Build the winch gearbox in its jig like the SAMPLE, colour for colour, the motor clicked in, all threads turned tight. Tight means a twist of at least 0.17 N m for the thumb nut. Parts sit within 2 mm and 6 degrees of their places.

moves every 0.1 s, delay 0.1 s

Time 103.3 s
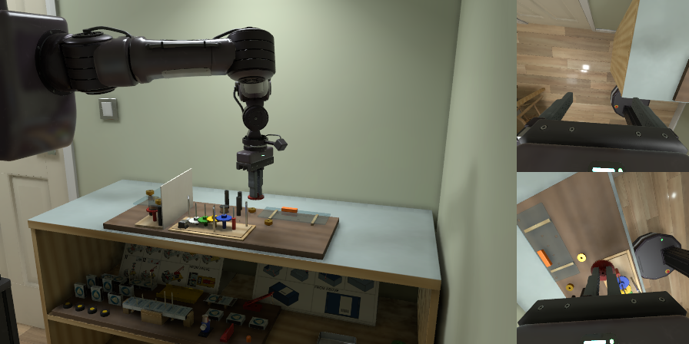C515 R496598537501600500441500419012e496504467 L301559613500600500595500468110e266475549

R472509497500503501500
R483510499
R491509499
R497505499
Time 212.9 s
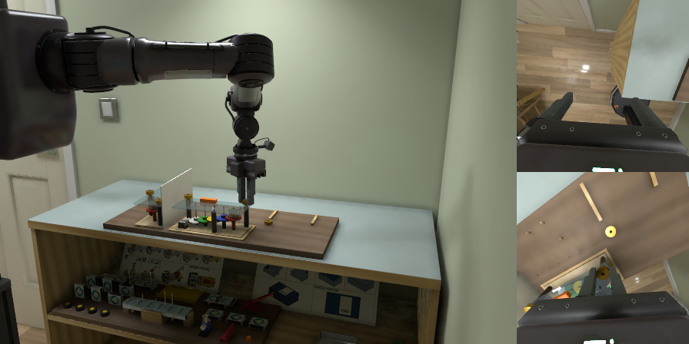C515 R491605542500600500564500423023e495506474 L301559613500600500595500468110e266475549

R499499500500553500500
R499499500500554500500
R498499499500554500500e500501503
R498499500500553500500
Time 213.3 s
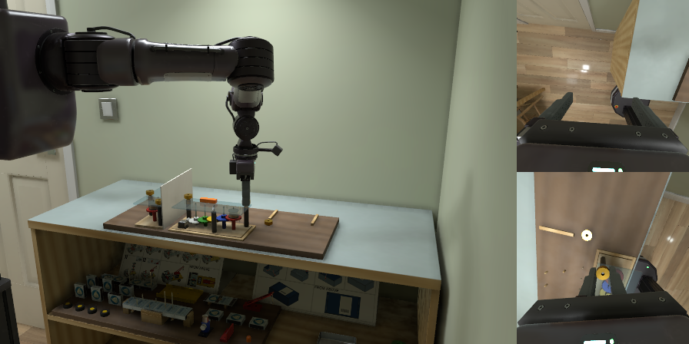C515 R491605542500600500488500401023e495508473 L301559613500600500595500468110e266475549

R498499500500553500500
R498499500500554501500
R498500500500554501500
R498499500500553500500e500501503
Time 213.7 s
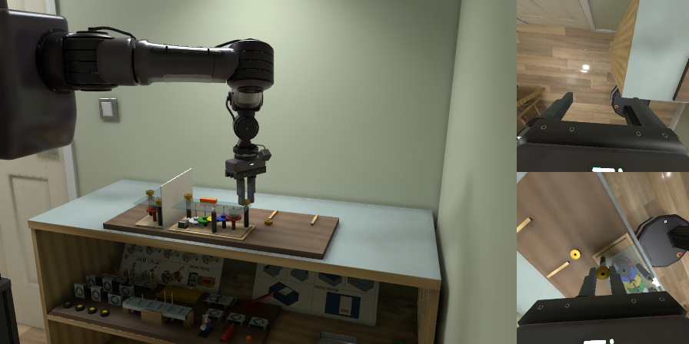C515 R491605542500600500419500441023e495509473 L301559613500600500595500468110e266475549

R499500500500553500500
R499499500500553500500
R499500499500554500500
R498500499501554501500
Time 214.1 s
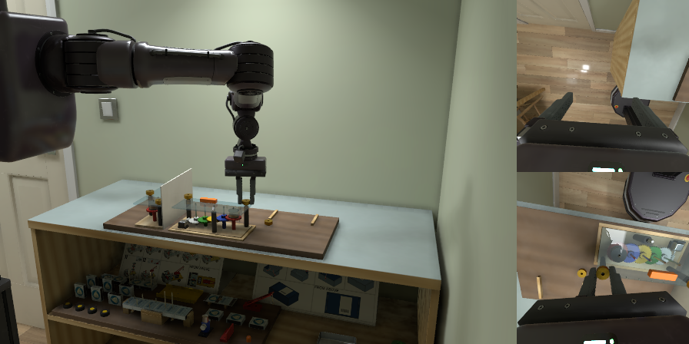C515 R491605542500600500402500519023e495511473 L301559613500600500595500468110e266476549

R498500499501554501500e500500503
R498500499500550501509
R499500499500531500500
R499499499500512500500
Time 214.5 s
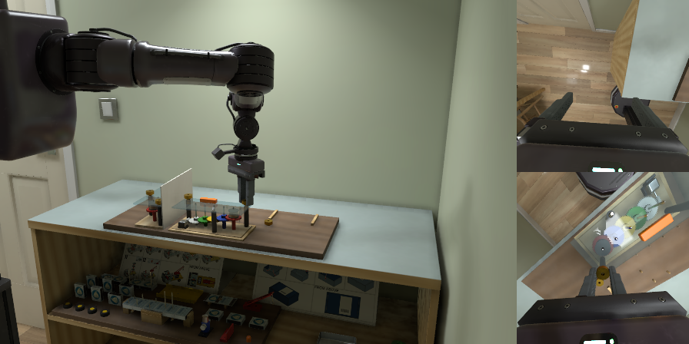C515 R491605542500600500445499584023e495511472 L301559613500600500595500468110e266475549

hold
hold
R500500499
hold
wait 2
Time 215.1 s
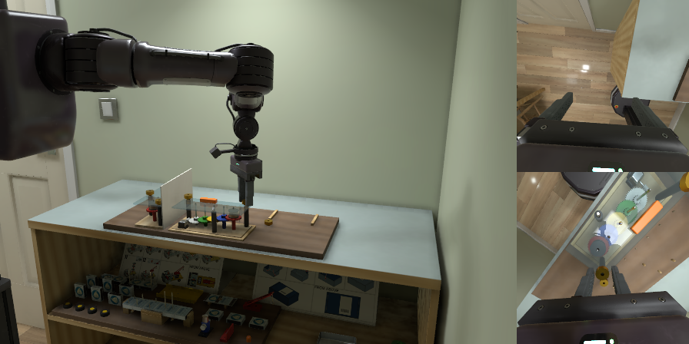C515 R491605542500600500454499589032e495511472 L301559613500600500595500468110e266475549

R499499499500478500500
R499499499500457500500
R500499499500450500500
R500499499500449500500
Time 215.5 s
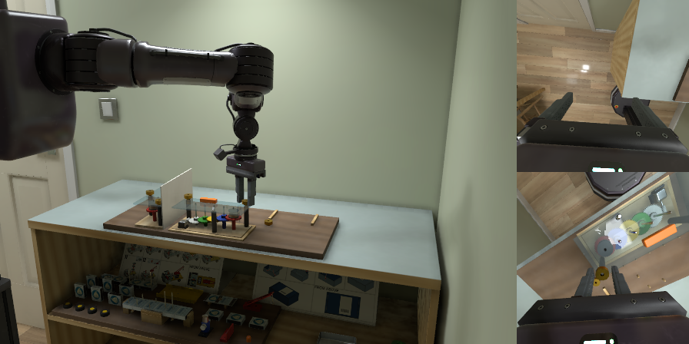C515 R491605542499600500422500563032e495511473 L300559613500600500595500468110e266475549

R500499499500449500500
R499499499500448500500e500494506
R499500499500448500500
R500499499501449500500
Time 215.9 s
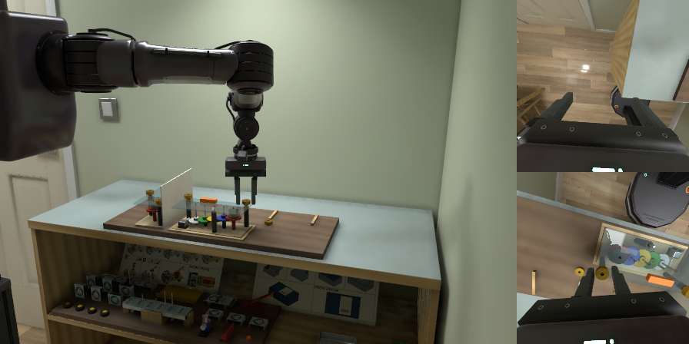C515 R491605542499600500401499489032e495510473 L301559613500600500595500468110e266476549

R500499498501449500500
R499499499500449499500
R499499499500449499500
R500500499500449500500e499495505
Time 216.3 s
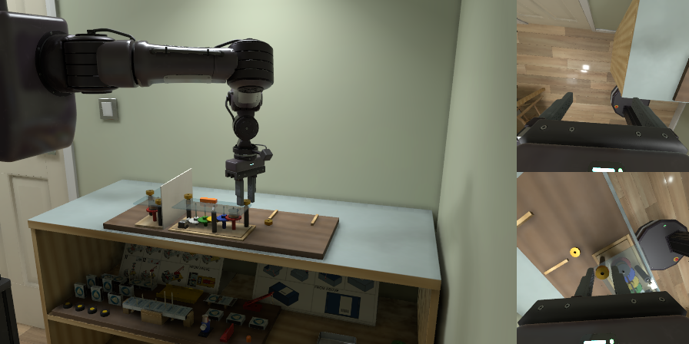C515 R491605542500600500438500422032e495509473 L301559613500600500595500468110e266476549

R500500499500449500500
R500499500500449500500
R499499498500449500500
R499499498501449500500
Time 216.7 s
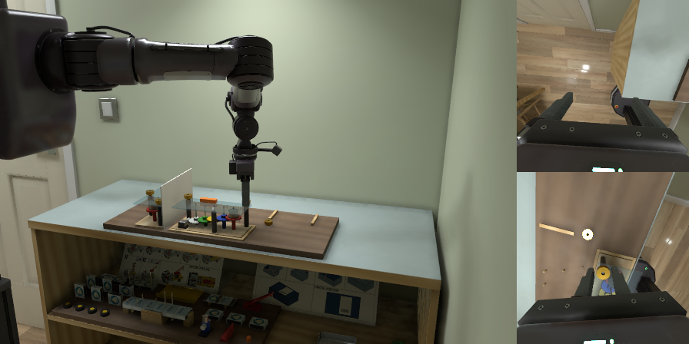C515 R491605542500600499521499402032e495507474 L300559613500600500595500468110e266475549

R500500499501449500500e500495503
R500499499500449500500
R500499500500448500500
R500500499500449500500
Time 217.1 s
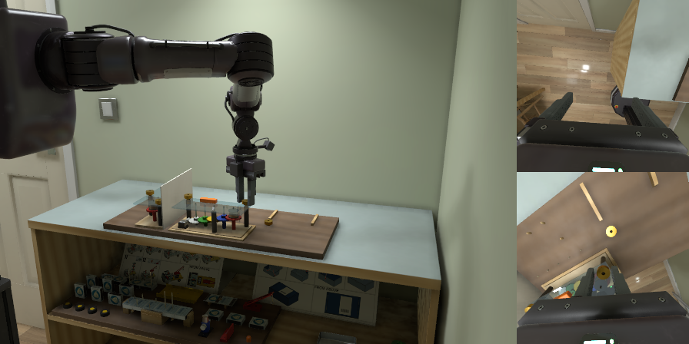C515 R491605542500600500584500446032e495506475 L300559613500600500595500468110e266475549

R500499499500449500500
R499499499500449500500e499495505
R499499499500449500500
R499499499500449500500
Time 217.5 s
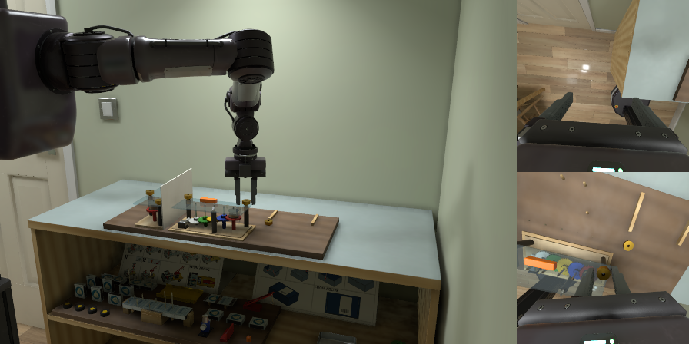C515 R491605542500600500599500511032e495504475 L301559613500600500595500468110e266475549

R499499498500449500500e499494505
R500499499500448501500
R500499499500448501500
R500500499500453500500
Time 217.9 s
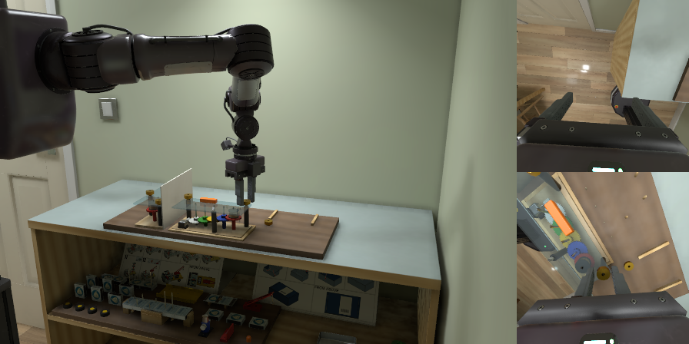C515 R491605542500600500562501578032e495502476 L300559613500600500595500468110e266475549

R500499499501471500500
R500499499500490500500
hold
R499500499500500500489
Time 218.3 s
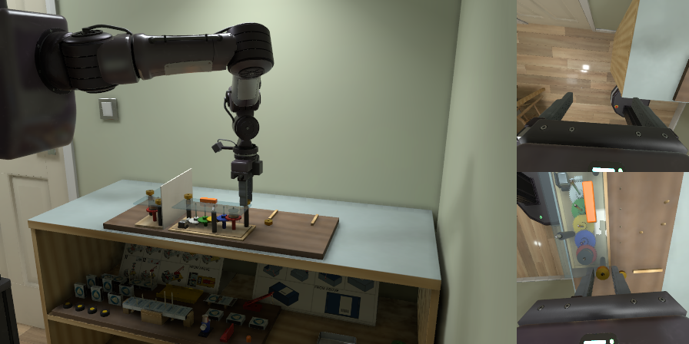C515 R491605542500600500531501595032e495501477 L300559613500600500595500468110e266475549

hold
hold
hold
hold
hold
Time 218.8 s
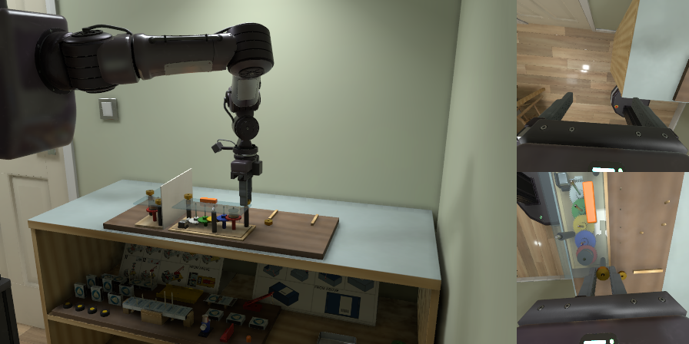C515 R491605542500600500531500595023e495502476 L300559613500600500595500468110e266475549

R500499499500504500500
R500499499500522500500
R500499499500541500500e500501501
R500499498500550500500
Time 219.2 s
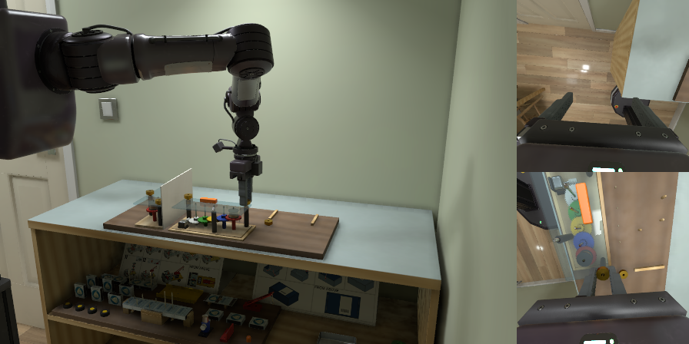C515 R491605542500600500544500590023e495502476 L300559613500600500595500468110e266475549

R500499498500551500500
R499499499500551500500
R499499499500551500500
R499499499500551500500e500502502
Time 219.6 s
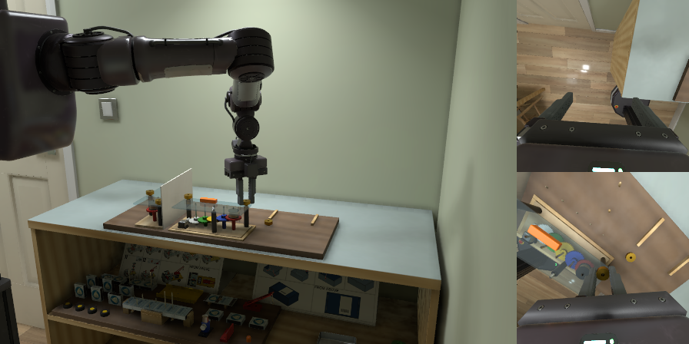C515 R491605542500600500594500534023e495504475 L301559613500600500595500468110e266475549

R499499498500551500500
R499499498500551500500
R498499498499551500500
R498500499499551500500
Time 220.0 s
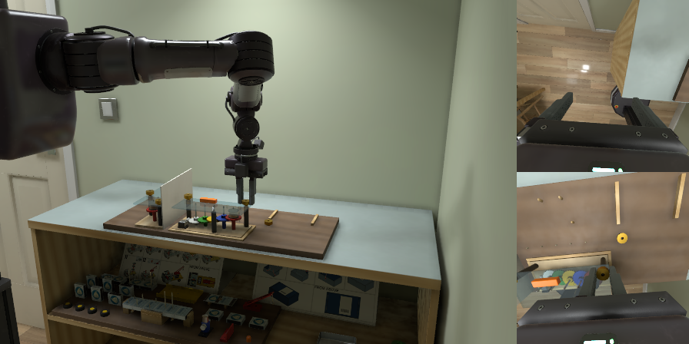C515 R491605542500600500591500458023e495505474 L301559613500600500595500468110e266475549

R498499499500551500500e499502504 Le503500503
R498499499500551500500
R498499499500551500500
R498499499500551500500
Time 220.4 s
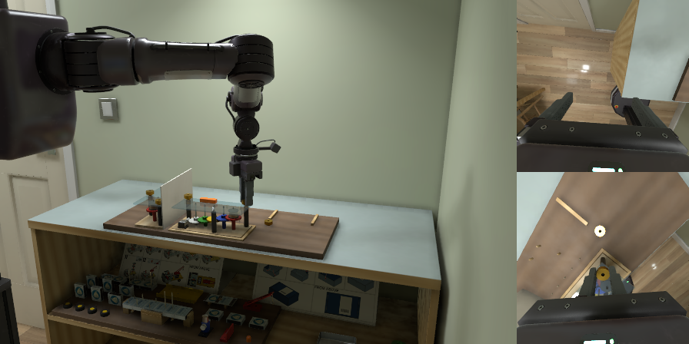C515 R492605542500600500534500406023e495507474 L301559613500600500595500468110e266475549

R498499499500551500500
R497499500500551500500e500501505
R497499500500551500500
R498500500500551500500
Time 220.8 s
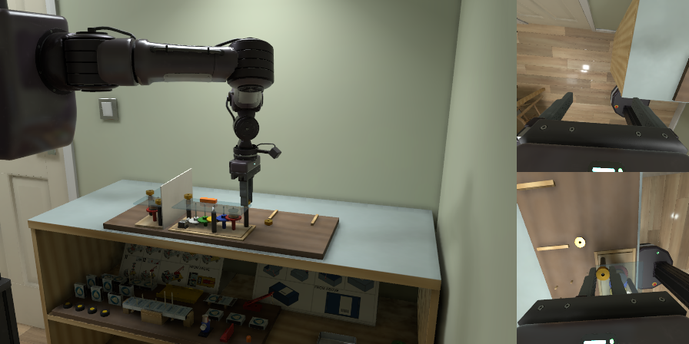C515 R492605542500600500449500414023e495509474 L301559613500600500595500468110e266476549

R498500500500551500500
R498500500501551500500
R498500501501551500500
R498500501500551501500e499502503
